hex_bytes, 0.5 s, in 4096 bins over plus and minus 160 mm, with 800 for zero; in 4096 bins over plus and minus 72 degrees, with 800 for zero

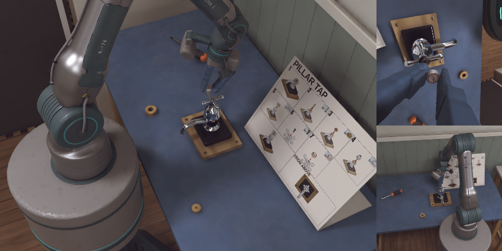R 45 968 964, -24 97 3, -97 -24 7, 19. Base. Camera 2000, -1 77 64, 100 1 0

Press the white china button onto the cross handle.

87C73389A7FA7FE816E44800800800
